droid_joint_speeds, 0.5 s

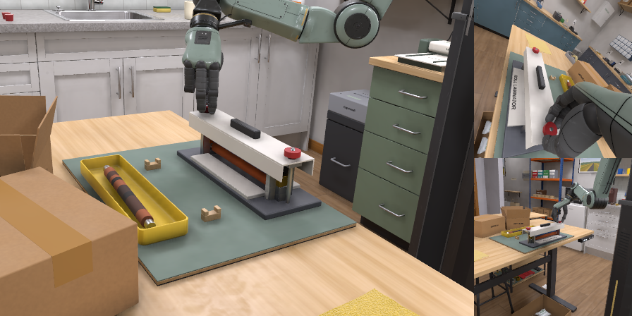R joints 15 17 88 38 -103 -82, 567 -4 126, 0 0 -100, 23 97 0, 21, tips 19 35 148, 31 75 149, 8 75 148, -14 48 73. Torso joints 769. Base. Camera 714 1079 421, -19 -91 -36, -98 18 5

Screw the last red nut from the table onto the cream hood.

[-0.10, -0.42, 0.55, -0.46, 0.71, 1.37, 0.95, 0.001, -0.008, 0.002, 0.001, 0.004, 0.002, -0.001, 0.003, 0.001, 0.000, 0.003, -0.009, 0.000, 0.000, 0.000, 0.000]
